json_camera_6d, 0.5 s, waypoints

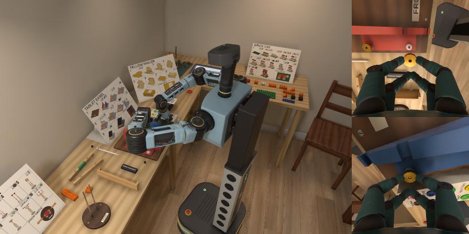R -66 34 1784, 14 62 77, -81 -38 45, 19, tips 18 -18 129, 19 17 130, -19 4 130, -19 -5 130. L -174 150 1501, -1 77 64, 94 23 -27, 19, tips 19 17 130, 19 -18 130, -19 -3 131, -19 6 131. Base. Camera 1212, 1 -77 -64
{"right": {"position": [-0.066, 0.034, 1.784], "rotation": [-0.573, 0.690, -0.441, -0.807, -0.381, 0.452], "gripper": 0.019, "thumb": [0.018, -0.018, 0.129], "index": [0.019, 0.017, 0.130], "middle": [-0.019, 0.004, 0.130], "ring": [-0.019, -0.005, 0.130]}, "left": {"position": [-0.174, 0.150, 1.501], "rotation": [0.350, -0.594, 0.725, 0.937, 0.227, -0.266], "gripper": 0.019, "thumb": [0.019, 0.017, 0.130], "index": [0.019, -0.018, 0.130], "middle": [-0.019, -0.003, 0.131], "ring": [-0.019, 0.006, 0.131]}, "base": [0.000, 0.000, 0.000]}

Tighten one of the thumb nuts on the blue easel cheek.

{"right": {"position": [-0.063, 0.035, 1.783], "rotation": [-0.709, 0.611, -0.352, -0.683, -0.472, 0.557], "gripper": 0.003, "thumb": [0.019, 0.009, 0.115], "index": [0.019, -0.024, 0.102], "middle": [-0.019, -0.035, 0.096], "ring": [-0.019, 0.032, 0.098]}, "left": {"position": [-0.174, 0.149, 1.501], "rotation": [0.350, -0.593, 0.725, 0.937, 0.228, -0.265], "gripper": 0.004, "thumb": [0.020, -0.011, 0.115], "index": [0.017, 0.022, 0.104], "middle": [-0.019, 0.036, 0.095], "ring": [-0.019, -0.033, 0.097]}, "base": [0.000, 0.000, 0.000]}
